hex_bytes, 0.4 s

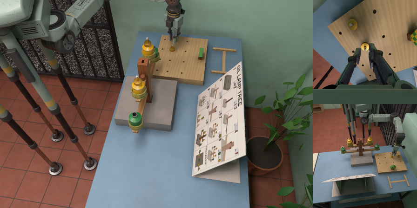R 58 914 1079, 0 100 0, 78 0 -63, 22. Base. Camera 1033, -3 82 58, 100 4 0

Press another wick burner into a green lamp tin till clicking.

7F080C9CA800800800D17800800800
